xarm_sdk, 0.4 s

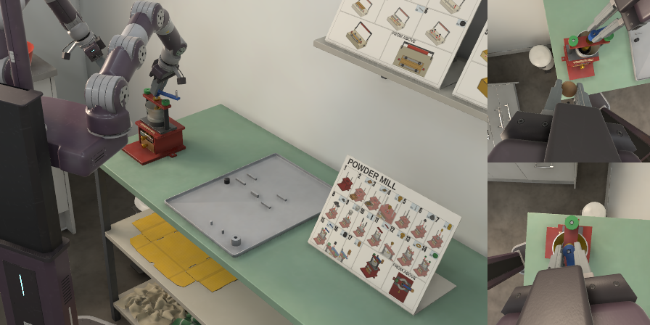R 585 -16 1082, 9 45 -89, 98 -18 1, 23. L 510 139 1161, 33 -33 -88, -70 -71 0, 27. Base. Camera -1491 -1363 2276, 77 37 -52, 43 -90 0
right.set_servo_cartesian([585.1, -16.5, 1081.5, 179.5, -27.1, 79.6])
right.set_gripper_position(205)
left.set_servo_cartesian([509.7, 138.7, 1160.6, 179.9, -27.9, -44.7])
left.set_gripper_position(244)
base.move(0.0, 0.0, 0.0)

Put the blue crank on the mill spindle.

right.set_servo_cartesian([585.7, -16.9, 1072.1, 179.8, -27.5, 79.4])
right.set_gripper_position(8)
left.set_servo_cartesian([509.4, 138.7, 1160.8, 179.9, -27.9, -44.7])
left.set_gripper_position(4)
